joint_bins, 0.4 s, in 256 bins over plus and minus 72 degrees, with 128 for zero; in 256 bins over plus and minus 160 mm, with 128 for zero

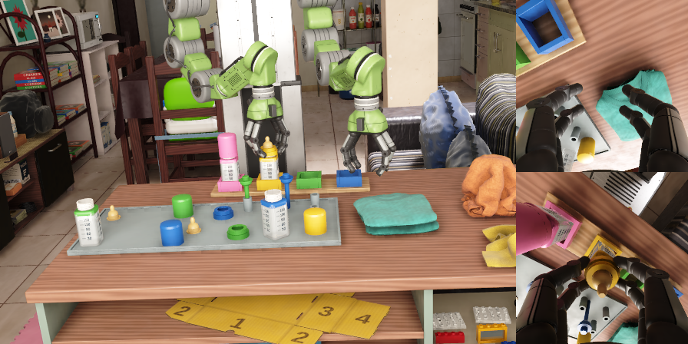R joints -36 -18 62 72 115 154 30, 388 25 115, 1 0 -100, -51 86 0, 32, tips 19 -24 145, 18 24 145, -18 25 146, -18 -24 145. L joints 10 3 58 44 49 -132 -81, 551 279 100, 0 0 -100, 50 86 0, 57, tips 18 37 147, 18 -36 147, -18 -36 147, -18 36 147. Torso joints 719. Base. Camera 2100 88 594, -95 -5 -30, -3 100 -8

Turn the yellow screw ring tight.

128 126 132 126 129 127 153 33 128 128 128 128 128 128 128 128 128 128 128 128 128 128 128 128 128 128 128 115 128 128 128 128 128 128 128 128 128 128 128 128 129 128 128 128
